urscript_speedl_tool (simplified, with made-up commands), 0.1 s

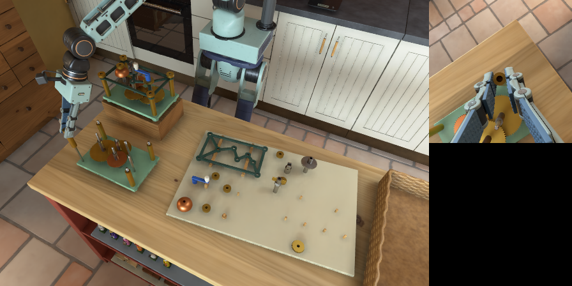R -455 692 617, -35 88 -32, -69 -1 72, 17. Base. Camera 1703, 1 77 63, 100 -1 0

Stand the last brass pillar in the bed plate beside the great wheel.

speedl(in_tool([-0.067, -0.009, 0.133, 0.00, 0.00, 0.00]), a=5)
rq_move(255)
set_base([0.000, 0.000, 0.00])
